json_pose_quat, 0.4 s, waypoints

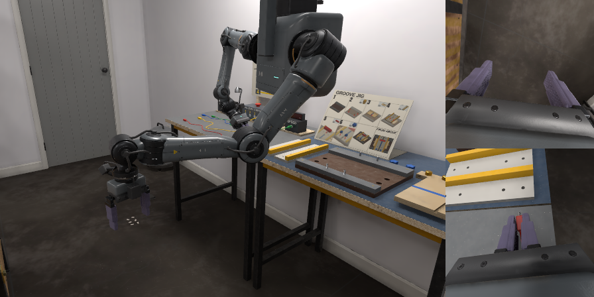R -8 -385 63, -37 69 -62, 89 45 -3, 12. L 618 232 42, 0 -1 -100, -86 -51 0, 94. Base. Camera 609 1082 527, -29 -90 -32, -95 30 0
{"right": {"position": [-0.008, -0.385, 0.063], "rotation": [0.377, -0.475, -0.765, -0.217], "gripper": 0.012}, "left": {"position": [0.618, 0.232, 0.042], "rotation": [0.003, 0.868, -0.497, 0.003], "gripper": 0.094}, "base": [0.000, 0.000, 0.000]}

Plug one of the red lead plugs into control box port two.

{"right": {"position": [-0.056, -0.358, 0.070], "rotation": [0.401, -0.384, -0.818, -0.147], "gripper": 0.000}}
